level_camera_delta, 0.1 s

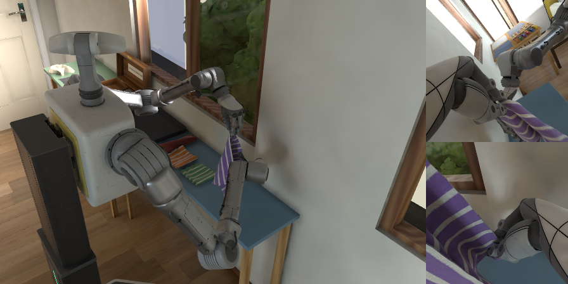R 162 1001 1276, -46 73 51, 74 -1 67, 0, tips 17 42 136, 27 53 135, 8 54 137, -11 47 60. L 102 808 1271, 15 98 -16, -64 21 74, 0, tips 17 -41 135, 26 -53 135, 6 -51 135, -11 -46 60. Base. Camera 1137, 1 56 83, 100 -3 0

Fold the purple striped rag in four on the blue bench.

R509500493498500495501t502516494i497493497m498492496r500500500 L501504506500499497500t502486495i497508497m500505497r500501500 B500500500
